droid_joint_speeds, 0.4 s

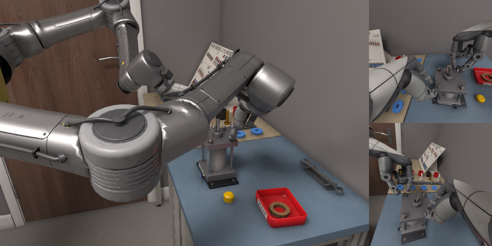R joints 72 45 -54 75 110 -66 -15, 731 -106 152, -27 24 -93, 52 85 7, 2, tips 16 37 134, 17 63 135, 7 48 70, -11 45 62. L joints 101 41 -106 118 44 -66 151, 656 -21 149, 18 -38 -91, -90 -43 0, 8, tips 16 -33 134, 17 -67 135, 7 -47 80, -11 -43 71. Torso joints 655. Base. Camera 444 -740 500, 21 89 -42, 97 -24 -2

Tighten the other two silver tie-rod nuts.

[-0.01, -0.01, 0.00, -0.01, -0.01, 0.01, -0.01, 1.00, 0.000, 0.000, 0.000, 0.000, 0.000, 0.000, 0.000, 0.000, 0.000, 0.000, 0.000, 0.000, 0.00, 0.00, 0.00, 0.00, 0.00, 0.00, 0.00, 0.93, 0.000, 0.000, 0.000, 0.000, 0.000, 0.000, 0.000, 0.000, 0.000, 0.000, 0.000, 0.000, 0.000, 0.000, 0.000, 0.000]
